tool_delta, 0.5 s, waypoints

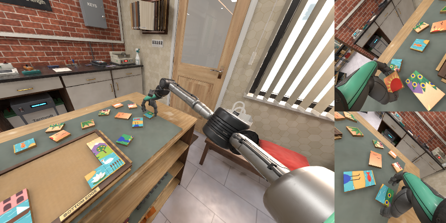R -81 362 581, 0 100 -1, -83 0 57, 74, tips 15 2 124, 24 91 125, 7 91 125, -10 40 66, -22 39 59. L -637 343 157, 0 100 -3, 48 -2 -88, 52, tips 15 -14 124, 24 -81 126, 7 -81 125, -10 -42 57, -22 -41 52. Base. Camera 406, 4 52 85, 100 -7 0

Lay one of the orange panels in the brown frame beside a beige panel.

R500500500500500500499t500501500i500499499m499500500r500500499l500500500 L616493498501499591485t500492499i500504500m500504499r500500500l500500500 B500500500
